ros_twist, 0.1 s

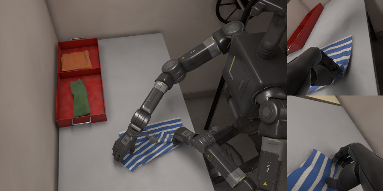R 574 133 24, 1 1 -100, 83 56 1, 40, tips 15 19 124, 21 74 125, 4 75 125, -12 75 122, -28 77 109. L 295 87 21, 6 -11 -99, -49 86 -12, 0, tips 14 -52 121, 23 -55 127, 2 -52 127, -13 -47 121, -28 -49 109. Base. Camera 583 721 1234, -9 -61 -79, -99 15 0

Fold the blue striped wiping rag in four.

right_twist: {linear: {x: -0.003, y: -0.004, z: -0.048}, angular: {x: 0.00, y: 0.00, z: 0.00}}
right_gripper: {position: 0.040}
right_thumb: {thumb_x: 0.000, thumb_y: 0.000, thumb_z: 0.000}
right_index: {index_x: 0.000, index_y: 0.000, index_z: 0.000}
right_middle: {middle_x: 0.000, middle_y: 0.000, middle_z: 0.000}
right_ring: {ring_x: 0.000, ring_y: 0.000, ring_z: 0.000}
right_little: {little_x: 0.000, little_y: 0.000, little_z: 0.000}
left_twist: {linear: {x: 0.000, y: 0.000, z: 0.000}, angular: {x: 0.00, y: 0.00, z: 0.00}}
left_gripper: {position: 0.000}
left_thumb: {thumb_x: 0.000, thumb_y: 0.000, thumb_z: 0.000}
left_index: {index_x: 0.000, index_y: 0.000, index_z: 0.000}
left_middle: {middle_x: 0.000, middle_y: 0.000, middle_z: 0.000}
left_ring: {ring_x: 0.000, ring_y: 0.000, ring_z: 0.000}
left_little: {little_x: 0.000, little_y: 0.000, little_z: 0.000}
cmd_vel: {linear: {x: 0.000, y: 0.000}, angular: {z: 0.00}}
